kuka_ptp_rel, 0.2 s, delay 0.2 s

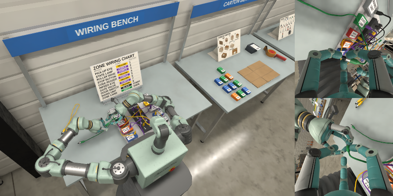R joints 65 23 -56 112 -113 76 -33, 435 95 212, -3 83 -56, 0 -56 -83, 35, tips 0 -25 147, 22 13 147, -22 13 147. L joints 88 58 -91 118 -86 64 4, 431 137 150, 0 -64 -77, 87 -38 32, 13, tips 0 15 132, 11 -7 133, -13 -8 132. Torso joints 374. Base. Camera -242 334 1332, 49 -40 -77, -54 -84 9

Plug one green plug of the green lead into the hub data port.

R: PTP_REL {A1 -0.86, A2 -0.26, A3 -0.66, A4 -0.37, A5 -0.58, A6 -0.81, A7 -0.28}
R: GRIP(34.6)
L: GRIP(0.0)
L: SET_index({index_x -0.9, index_y -0.5, index_z -0.4})
L: SET_middle({middle_x -0.9, middle_y -0.2, middle_z 1.0})
